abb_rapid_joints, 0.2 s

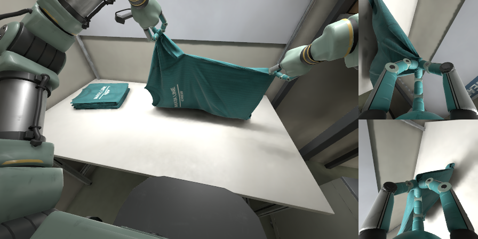R joints 97 48 -71 96 -148 95 35, 671 -293 331, 76 0 -65, -61 31 -73, 2, tips 0 -10 143, 8 4 143, -7 4 143. L joints 113 34 -74 83 -145 106 63, 670 214 451, 76 0 -64, 41 77 49, 1, tips 0 9 143, 7 -4 142, -7 -4 142. Torso joints 300. Base. Camera 107 15 539, 70 14 -70, 19 -98 0
T_ROB_R: MoveAbsJ [97.3,48.0,-70.5,96.1,-147.7,95.3,35.1], vmax, fine, tool0;
T_ROB_R: g_MoveTo 1.6;
T_ROB_R: Set_thumb [0.0,-9.6,143.2];
T_ROB_R: Set_index [7.8,4.3,142.5];
T_ROB_R: Set_middle [-6.9,3.9,142.6];
T_ROB_L: MoveAbsJ [113.3,33.9,-74.1,83.0,-145.4,106.0,63.1], vmax, fine, tool0;
T_ROB_L: g_MoveTo 1.4;
T_ROB_L: Set_thumb [0.0,9.5,142.7];
T_ROB_L: Set_index [7.5,-4.1,142.0];
T_ROB_L: Set_middle [-7.2,-3.8,142.3];
Set_torso [300.4];
Set_base [0.0,0.0,0.0];

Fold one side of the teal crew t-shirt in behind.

T_ROB_R: MoveAbsJ [97.8,48.0,-70.7,96.1,-147.5,95.4,35.0], vmax, fine, tool0;
T_ROB_R: g_MoveTo 24.2;
T_ROB_R: Set_thumb [0.0,12.4,127.7];
T_ROB_R: Set_index [-20.2,-11.7,117.6];
T_ROB_R: Set_middle [21.0,-11.8,118.3];
T_ROB_L: MoveAbsJ [113.8,33.8,-74.3,82.8,-145.2,106.0,63.0], vmax, fine, tool0;
T_ROB_L: g_MoveTo 22.3;
T_ROB_L: Set_thumb [0.0,-12.5,127.7];
T_ROB_L: Set_index [-19.0,11.5,118.4];
T_ROB_L: Set_middle [20.1,11.6,118.0];
Set_torso [322.5];
Set_base [0.2,0.0,0.0];
